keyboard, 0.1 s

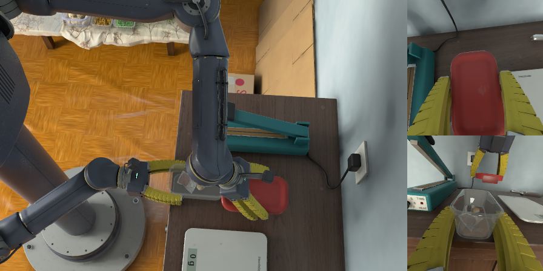R -73 1256 420, 99 3 -9, -9 0 -100, 76. L 133 1173 362, 56 82 -5, -8 -1 -100, 93. Camera 2081, -1 91 41, 100 1 0

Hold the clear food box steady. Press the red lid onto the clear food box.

R> x6 L> a21 w8 x7
